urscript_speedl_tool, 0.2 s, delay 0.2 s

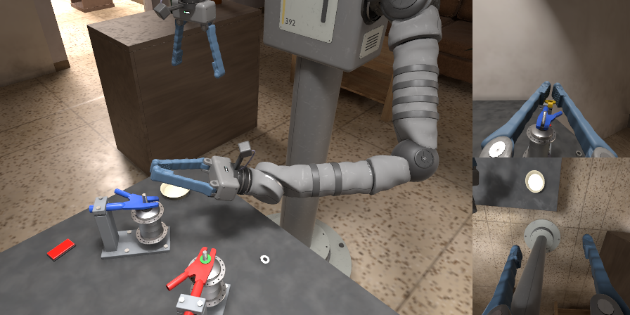R -101 377 889, 0 100 0, -84 0 55, 124. L -158 457 562, -92 -33 -22, -23 -1 97, 4. Camera 1440, 0 60 80, 100 0 0

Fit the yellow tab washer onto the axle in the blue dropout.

speedl(in_tool([0.000, 0.000, 0.000, 0.00, 0.00, 0.00]), a=5) # right
rq_move(0) # right
speedl(in_tool([-0.003, -0.001, 0.012, -0.02, -0.01, -0.02]), a=5) # left
rq_move(255) # left
